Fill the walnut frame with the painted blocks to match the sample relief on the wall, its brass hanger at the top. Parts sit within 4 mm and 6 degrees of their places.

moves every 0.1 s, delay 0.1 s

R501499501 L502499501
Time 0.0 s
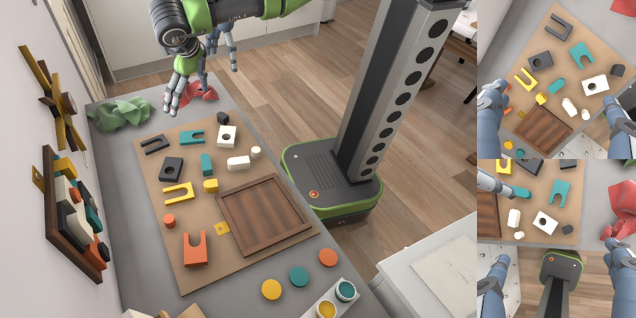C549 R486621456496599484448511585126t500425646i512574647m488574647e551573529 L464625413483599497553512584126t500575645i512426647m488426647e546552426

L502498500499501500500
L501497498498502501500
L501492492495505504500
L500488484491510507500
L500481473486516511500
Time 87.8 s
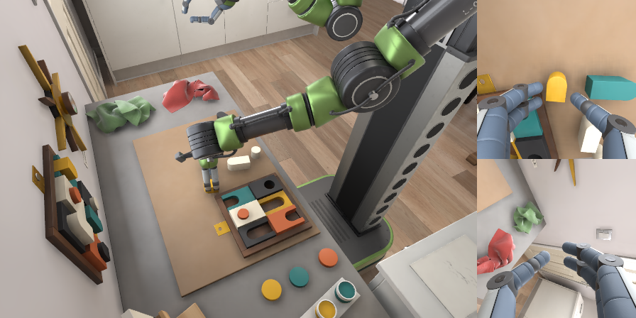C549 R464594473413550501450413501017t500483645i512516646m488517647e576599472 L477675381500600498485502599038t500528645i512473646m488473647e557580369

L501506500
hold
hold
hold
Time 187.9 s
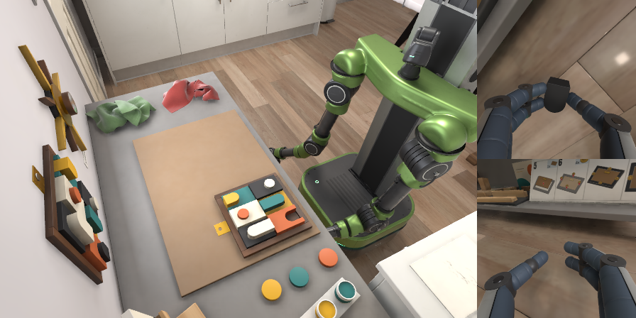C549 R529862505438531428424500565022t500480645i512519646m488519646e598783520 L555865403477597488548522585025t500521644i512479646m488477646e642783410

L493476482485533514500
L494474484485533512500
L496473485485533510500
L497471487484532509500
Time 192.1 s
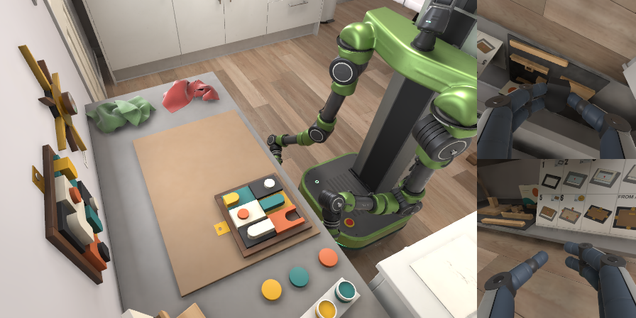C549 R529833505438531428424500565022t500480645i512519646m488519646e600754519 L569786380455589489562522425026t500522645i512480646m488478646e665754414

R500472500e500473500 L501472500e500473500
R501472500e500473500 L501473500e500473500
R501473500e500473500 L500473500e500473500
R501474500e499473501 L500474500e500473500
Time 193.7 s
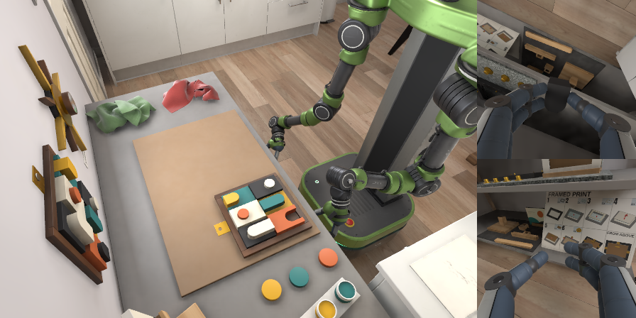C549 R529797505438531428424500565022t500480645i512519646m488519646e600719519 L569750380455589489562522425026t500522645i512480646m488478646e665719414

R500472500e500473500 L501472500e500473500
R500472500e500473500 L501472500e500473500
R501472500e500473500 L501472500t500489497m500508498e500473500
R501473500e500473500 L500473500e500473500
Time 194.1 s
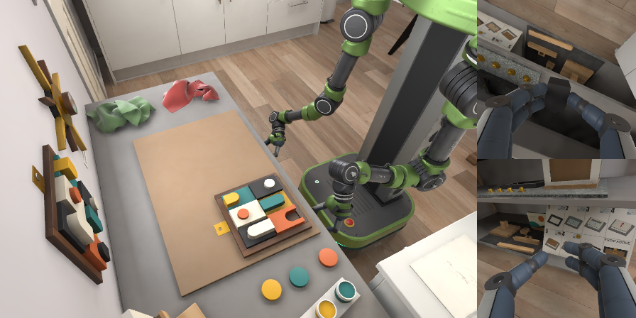C549 R529788505438531428424500565022t500480645i512519646m488519646e600710519 L569741380455589489562522425026t500522645i512480646m488478646e665710414

R501472500e500473500 L500473500e500473500
R500472500e500473500 L500473500e500473500
R500473500e499473500 L501473500e500473500
R500473500e500473500 L501472500e500473500
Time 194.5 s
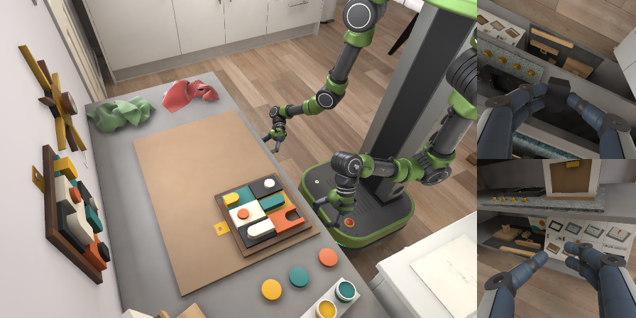C549 R529779505438531428424500565022t500480645i512519646m488519646e600701519 L569732380455589489562522425025t500522645i512480646m488478646e665701414

R501473500e499473501 L501473500e500473500
R501473500e499473500 L501473500e500473500
R501474500e499473501 L501474500e500473500
R500476500e497473502 L501476500e501473500
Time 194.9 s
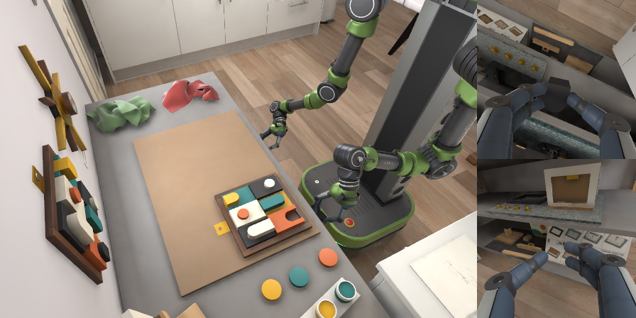C549 R529770505438531428424500565022t500480645i512519646m488519646e600692519 L569724380455589489562522425025t500522645i512480646m488478646e665692414

R500479500e495473504 L501479500e501474500
R500483500e495478503 L501483500e501479500
R501487500e497485502 L501488500e501485500
L500492500
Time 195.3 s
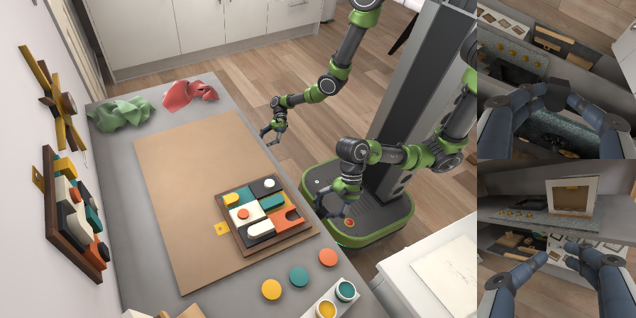C549 R529764505438531428424500565022t500480645i512519646m488519646e598684520 L569717380455589489562522425025t500522645i512480646m488478646e666684414

L500496500
hold
hold
R500498500 L501498500
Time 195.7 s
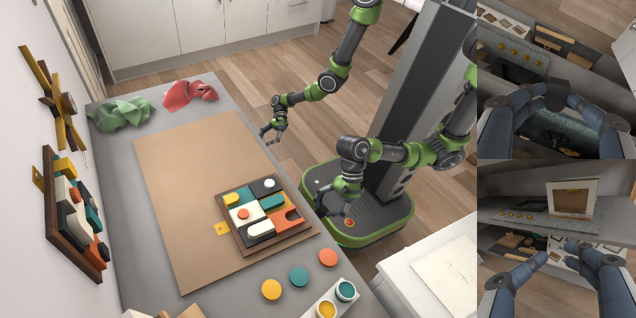C549 R529763505438531428424500565022t500480645i512519646m488519646e598684520 L569716380455589489562522425025t500522645i512480646m488478646e666684414

R500496500e500497500 L501496500
R500492500e500492500 L501492500e500492500
R501486500e500486500 L501486500e500486500
R501480500e500480500 L501480500e500480500
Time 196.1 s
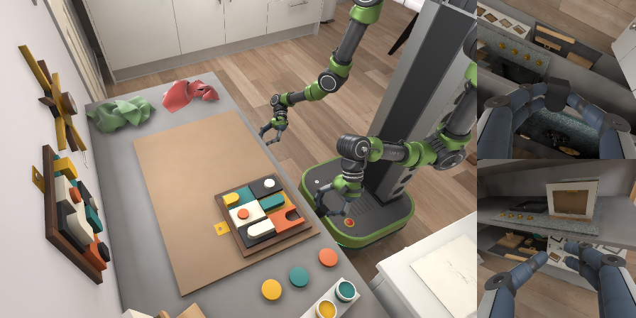C549 R529761505438531428424500565022t500480645i512519646m488519646e598682520 L569714380455589489562522425025t500522645i512480646m488478646e666682414

R501474500e501476499 L501474500e500476500
R501468500e504474497 L501469500e499474500
R500466500e505473496 L501467500e498473500
R500467500e504473497 L501467500e498473500
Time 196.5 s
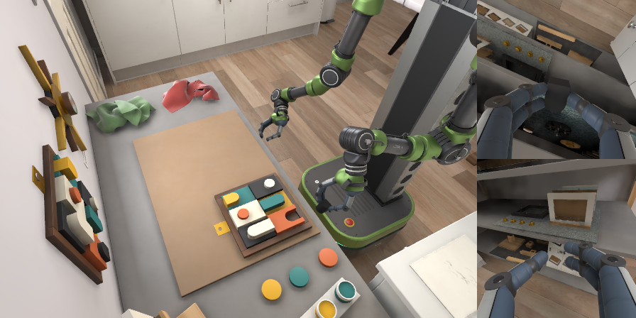C549 R529751505438531428424500565022t500480645i512519646m488519646e599673519 L569705380455589489562522425025t500522645i512480646m488478646e665673414

R500469500e502473499 L501469500e499473500
R501472500e500473500 L501472500e500473500
R501473500e500473500 L501473500e500473500
R501474500e499473501 L501474500e500473500
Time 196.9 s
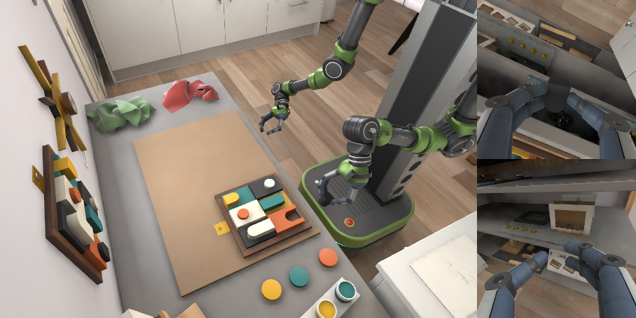C549 R529742505438531428424500565022t500480645i512519646m488519646e600665519 L569695380455589489562522425025t500522645i512480646m488478646e665664414

R501473500e499473500 L501473500e500473500
R500471500e500473500 L501472500e500473500
R500472500e500473500 L501472500e500473500
R501472500e500473500 L501472500e500473500
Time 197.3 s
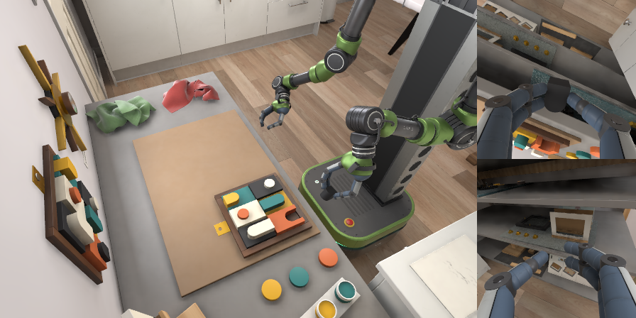C549 R529733505438531428424500565022t500480645i512519646m488519646e600656519 L569686380455589489562522425025t500522645i512480646m488478646e665655414

R501473500e499473501 L501473500e500473500
R501473500e499473500 L501473500e500473500
R501473500e500473500 L501473500e500473500
R501472500e500473500 L501473500e500473500
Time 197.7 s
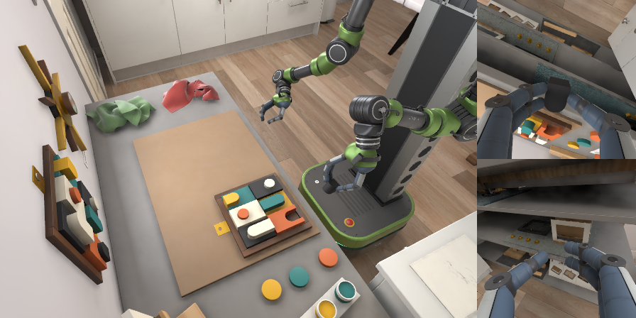C549 R529724505438531428424500565022t500480645i512519646m488519646e600647519 L569677380455589489562522425025t500522645i512480646m488478646e665647414

R501472500e500473500 L501472500e500473500
R501472500e500473500 L501472500e500473500
R500473500e499473501 L501473500e500473500
R500473500e499473500 L501473500e500473500
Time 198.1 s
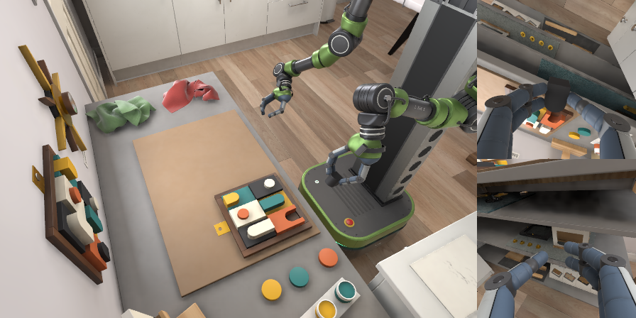C549 R529715505438531428424500565022t500480645i512519646m488519646e600638519 L569668380455589489562522425025t500522645i512480646m488478646e665638414

R500473500e499473501 L501473500e500473500
R501475500e498473502 L501475500e501473500
R501479500e494473504 L501480500e502474500
R501486500e495480504 L501486500e501480500
